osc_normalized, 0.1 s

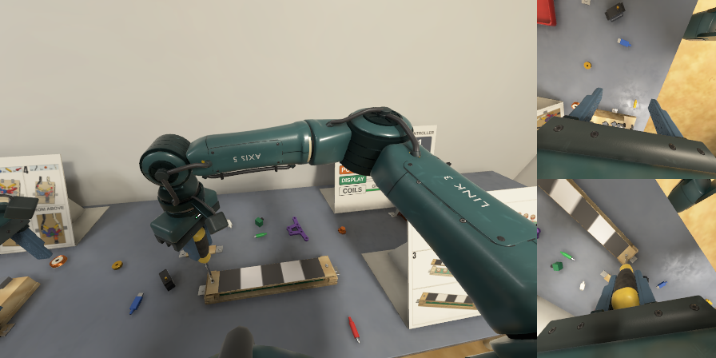R 366 98 187, 1 1 -100, -85 52 -1, 29. L 328 386 212, 0 0 -100, -100 0 0, 80. Base. Head -8 34. Camera 117 -12 519, 82 -11 -56, -14 -99 0

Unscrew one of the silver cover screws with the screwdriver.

[0.000, 0.000, 0.000, 0.000, 0.000, 0.000, 1.00, 0.000, 0.000, 0.000, 0.000, 0.000, 0.000, -0.46, 0.000, 0.000, 0.000, 0.000, 0.000]
